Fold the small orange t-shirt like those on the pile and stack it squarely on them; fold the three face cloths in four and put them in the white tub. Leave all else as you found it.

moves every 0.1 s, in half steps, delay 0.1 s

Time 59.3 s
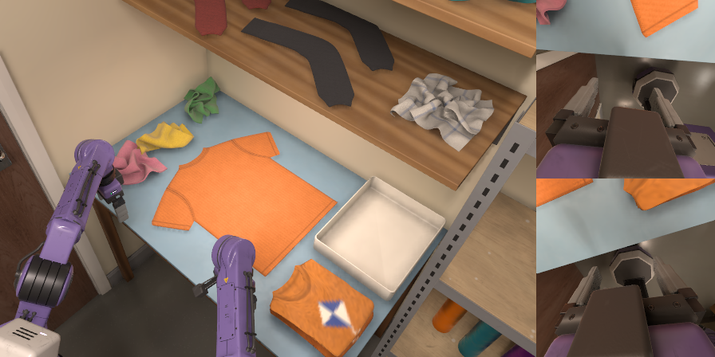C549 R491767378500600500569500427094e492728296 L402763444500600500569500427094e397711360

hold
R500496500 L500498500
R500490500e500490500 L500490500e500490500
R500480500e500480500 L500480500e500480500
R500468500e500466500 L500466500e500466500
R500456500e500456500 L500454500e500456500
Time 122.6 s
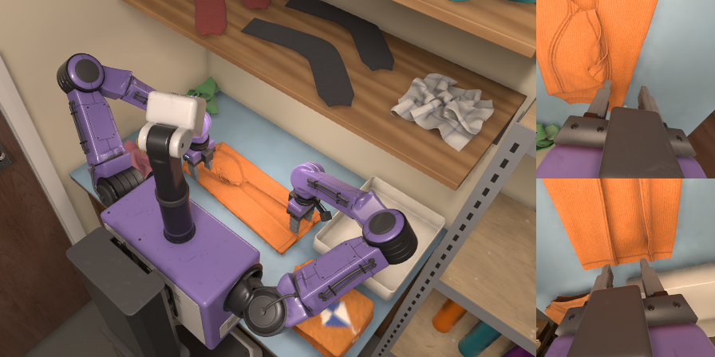C549 R536781448500600501567499574050e571691379 L457780495500600500436500423050e393674478

hold
hold
hold
L507500504500500500496
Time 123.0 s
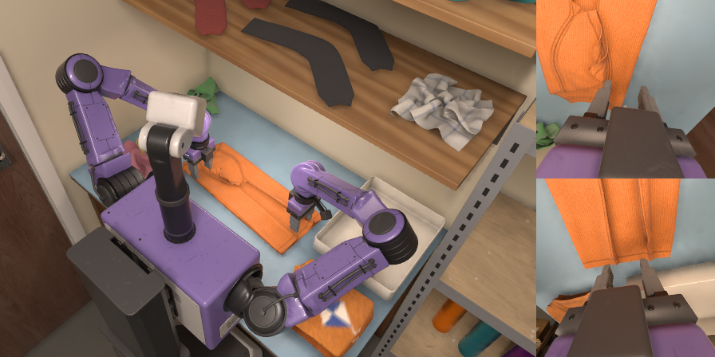C549 R536781448500600501567499574050e571691379 L457780495500600500436500423050e392674478

L515502511500500500484
L530502525
L542504537500500500484e539514530
L554508548e549518535
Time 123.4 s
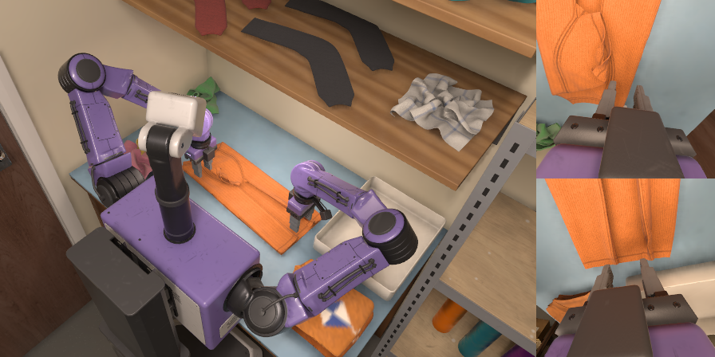C549 R536781448500600501567499574050e571691379 L460780497500600500436500423020e396675480

L562512554500500500491e558522541
L566518560
L564522560500500500492
L553528549
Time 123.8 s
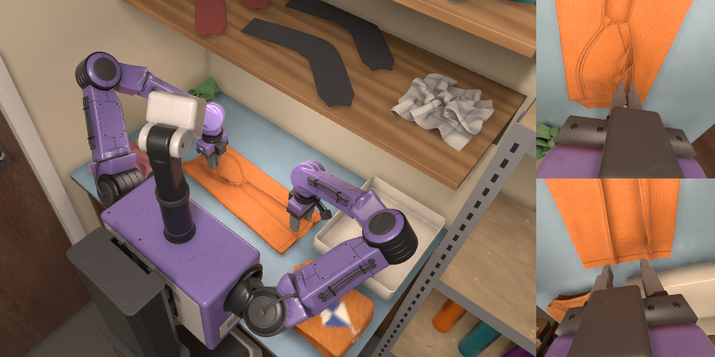C549 R536781448500600501567499574050e571691379 L469782506499600500436499423000e406678487

L540534537
L524538523
L513540513
L503532503
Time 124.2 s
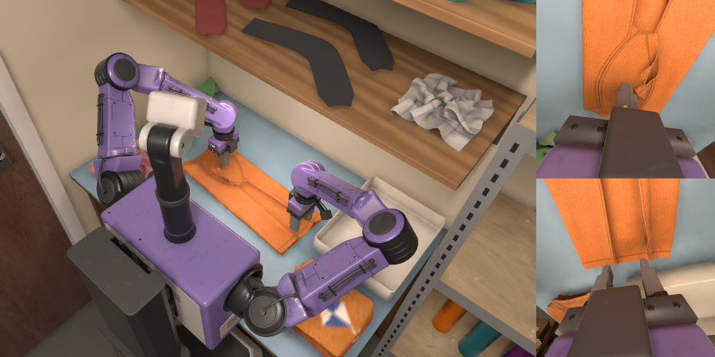C549 R536781448500600500567499574050e571691379 L475787511499600499436499423000e413682490

L497522497
L487512487
L480504478
L472500472
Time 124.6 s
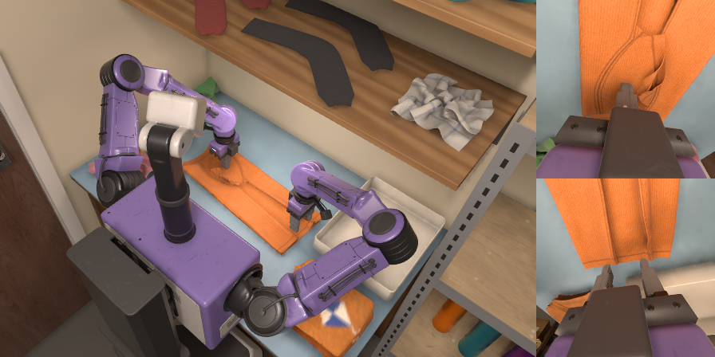C549 R536781448500600500567500574050e571691379 L475791511500600500436500423000e413682491

L467500468
L467500468e468490489
L467500468
L467502468
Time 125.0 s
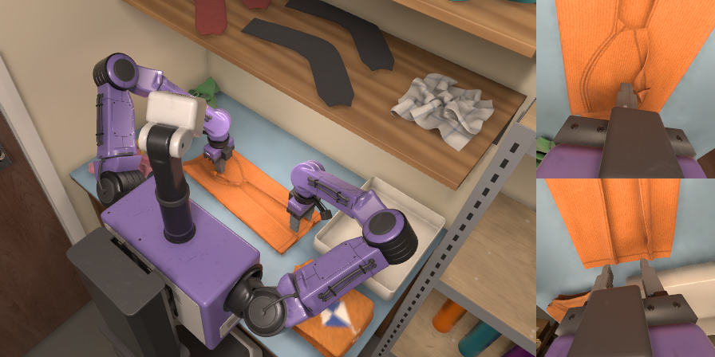C549 R536781448500600500567500574050e571691379 L470791506500600500436500423000e409680489

L467502468
L465502467500500500500
L468500470
L471500473
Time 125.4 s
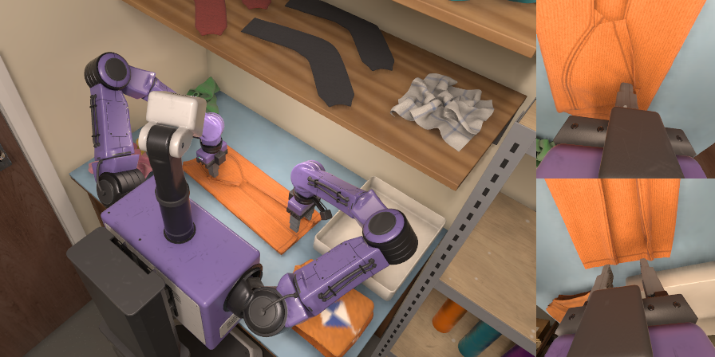C549 R536781448500600500567500574050e571691379 L465791501500600500436500423000e404678486

L474500477
L483492482
L487482487
L492466491
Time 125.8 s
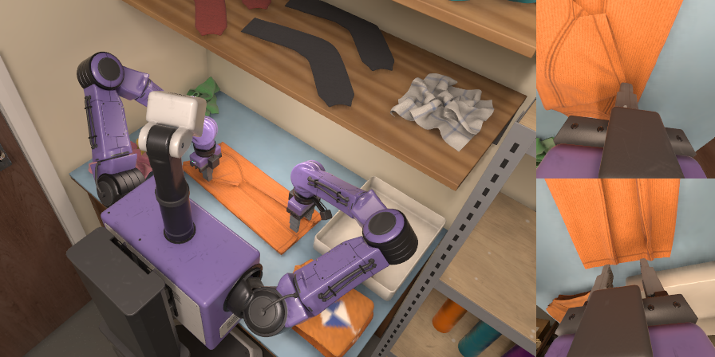C549 R536781448500600500567500574050e571691379 L461791497500600500436500423000e402677484

L496454494
L497456497
L499464497e477494486
hold
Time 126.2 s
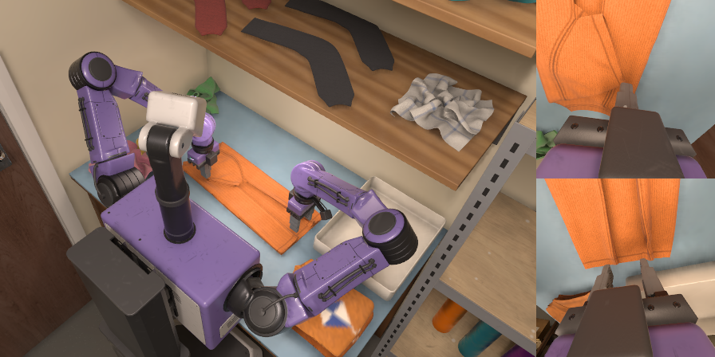C549 R536781448500600500567500574050e571691379 L460784497500600500436500423000e398675481

hold
hold
hold
L502498501
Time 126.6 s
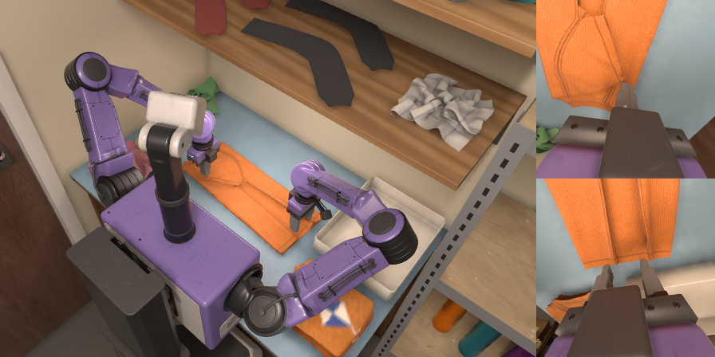C549 R536781448500600500567500574050e571691379 L460782497500600500436500423000e397675480

R502500501e504508499 L504500501 B499500501
R506500502 L507500504 B497500502
R509500505500502500500 L510500508 B496500504
R513498506 L513498511500502500500 B494500505
R518500510 L518498515 B492500507
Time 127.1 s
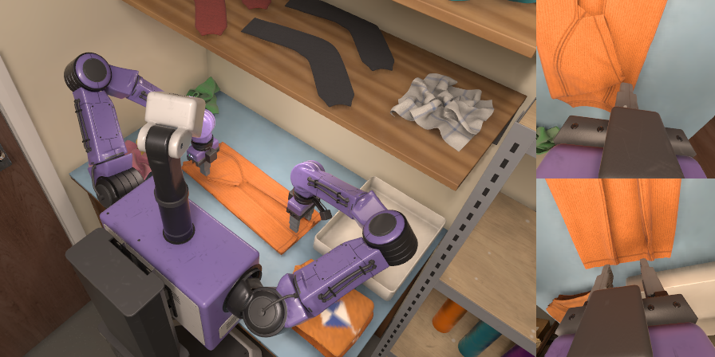C549 R536781448500600500567500574050e570692379 L460782496500600500437500423000e396675479

R521500511500502500500 L523500518 B490500508
R525500513500504500500 L531500521500504500500 B488500509
R529500514 L536500525 B487500510
R533500515500504500500 L542500527500504500500 B486500511
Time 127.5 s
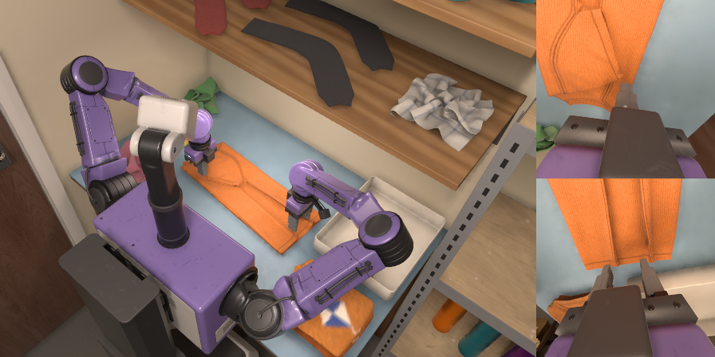C549 R535781448500600500566500575050e568693378 L458782496500600500437500422000e395676477

R537500516500506500500 L545500528501506498500 B485500512
R539500515 L549500529501506498500 B485500513
R541498516500506500500 L551498530501506498500 B484500513
R544498515500506500500 L554500533500506500500 B483500513
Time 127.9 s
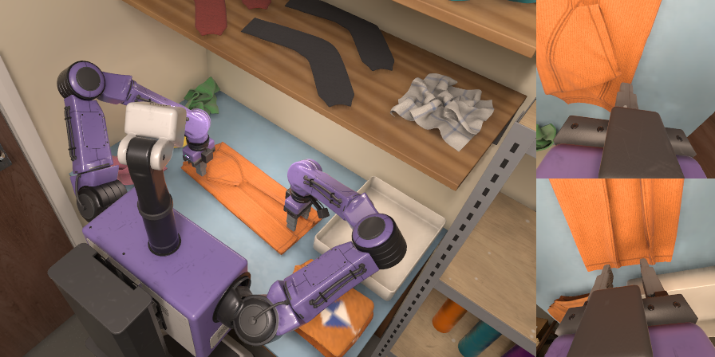C549 R534781449500600500565500576050e564694378 L457782496500600500438500422000e393677473

R544500515500508500500e508514496 L556500534500506500500 B483500514
R544500513500508500500 L557498532500508500500 B484500514
R544500513500508500500 L557500532501508498500 B484500513
R547500511500508500500 L557500532501508498500 B485500512
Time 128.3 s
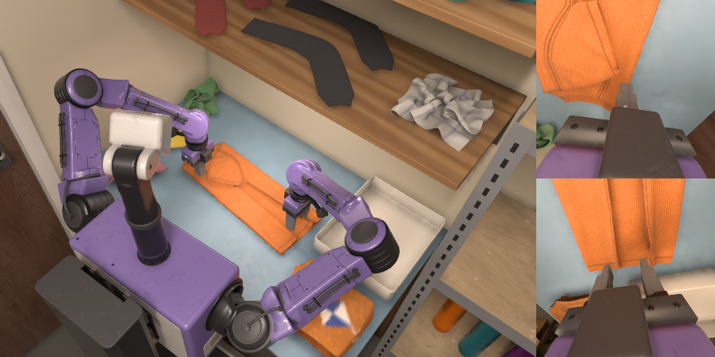C549 R533781449500600500565500576050e561696376 L456782496499600500438499422000e393680468

R543500510 L556500529 B485500512
R541500510500506500500 L554498527500506500500 B486500511
R540500507501506498500 L551500525500506500500 B487500510
R536500506501506498500 L547500522500506500500 B489500509
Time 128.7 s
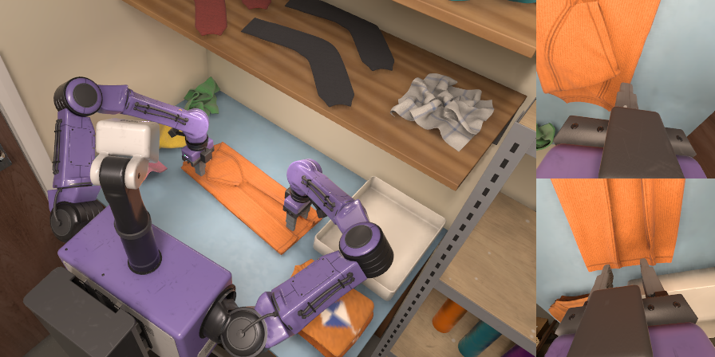C549 R534781449500600500565500576050e558697374 L456782496500600500438500422000e393683464

R534500505500506500500 L544500519501506498500e531518515 B491500508
R528500503500506500500 L539500517501506498500e525516513 B492500506
R525500500 L534500513e522514510 B494500505
R520500496500504500500 L527500509500504500500e521510505 B496500503
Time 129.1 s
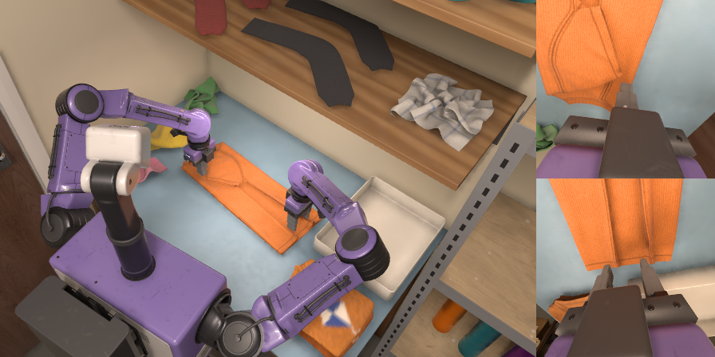C549 R535781449500600500566500575050e557697373 L458782496500600500437500422000e394685462

R516500495 L521500505e516508503 B498500502
R512500496500504500500 L516502501500504500500
R508500494 L511500499
L507500498
